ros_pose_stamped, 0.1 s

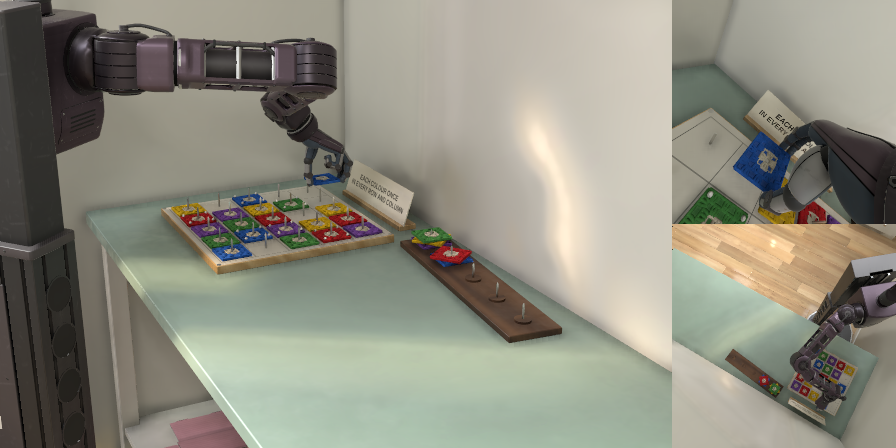R 515 -310 71, 0 0 -100, 76 -65 0, 55, tips 13 6 104, 20 73 105, 5 73 105, -8 35 50, -18 34 45. Base. Camera -1325 -1217 717, 85 41 -34, 43 -90 -1
pose: {position: {x: 0.5147, y: -0.3099, z: 0.0711}, orientation: {x: 0.908, y: 0.418, z: 0.001, w: 0.000}}
gripper: {position: 0.0545}
thumb: {thumb_x: 0.0127, thumb_y: 0.0056, thumb_z: 0.1043}
index: {index_x: 0.0195, index_y: 0.0725, index_z: 0.1051}
middle: {middle_x: 0.0052, middle_y: 0.0730, middle_z: 0.1049}
ring: {ring_x: -0.0079, ring_y: 0.0348, ring_z: 0.0499}
little: {little_x: -0.0180, little_y: 0.0342, little_z: 0.0451}
base: {forward: 0.0000, left: 0.0000, turn_left: 0.000}

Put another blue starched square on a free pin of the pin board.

pose: {position: {x: 0.5157, y: -0.3084, z: 0.0711}, orientation: {x: 0.908, y: 0.419, z: 0.001, w: 0.000}}
gripper: {position: 0.0397}
thumb: {thumb_x: 0.0130, thumb_y: 0.0129, thumb_z: 0.1043}
index: {index_x: 0.0201, index_y: 0.0686, index_z: 0.1052}
middle: {middle_x: 0.0047, middle_y: 0.0700, middle_z: 0.1044}
ring: {ring_x: -0.0080, ring_y: 0.0340, ring_z: 0.0506}
little: {little_x: -0.0179, little_y: 0.0342, little_z: 0.0450}
base: {forward: -0.0001, left: -0.0004, turn_left: 0.000}
